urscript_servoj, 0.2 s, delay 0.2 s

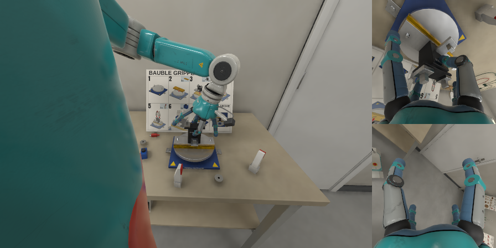R joints 1 63 43 134 -78 90 -101, 328 -371 432, 57 50 -66, 73 -67 13, 126, tips 0 -73 123, 72 0 123, 0 72 123, -72 0 123. L joints 40 65 -60 113 -112 98 -67, 331 373 114, -20 26 -94, -55 -83 -11, 35, tips 0 22 123, 81 0 120, 0 -26 123, -75 0 122. Torso joints 604. Base. Head 60 33. Camera 119 76 369, 42 72 -54, 86 -51 0
servoj([0.0231, 1.1079, 0.7456, 2.3470, -1.3659, 1.5759, -1.7660]) # right
rq_move(0) # right
set_thumb([0.000, -0.073, 0.123]) # right
set_index([0.072, 0.000, 0.123]) # right
set_middle([0.000, 0.072, 0.123]) # right
set_ring([-0.072, 0.000, 0.123]) # right
servoj([0.7045, 1.1283, -1.0437, 1.9779, -1.9516, 1.7147, -1.1700]) # left
rq_move(185) # left
set_thumb([0.000, 0.022, 0.123]) # left
set_index([0.081, 0.000, 0.120]) # left
set_middle([0.000, -0.026, 0.123]) # left
set_ring([-0.075, 0.000, 0.122]) # left
set_torso([0.604])
set_base([0.000, 0.000, 0.0000])
set_head([1.0407, 0.5743])

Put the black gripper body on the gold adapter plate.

servoj([0.0198, 1.1050, 0.7525, 2.3449, -1.3630, 1.5794, -1.7707]) # right
servoj([0.6967, 1.1214, -1.0518, 1.9737, -1.9607, 1.7056, -1.1680]) # left
rq_move(0) # left
set_thumb([0.000, 0.069, 0.125]) # left
set_index([0.073, 0.000, 0.123]) # left
set_middle([0.000, -0.072, 0.123]) # left
set_ring([-0.073, 0.000, 0.123]) # left
set_base([0.000, 0.000, 0.0005])
set_head([1.0377, 0.5743])
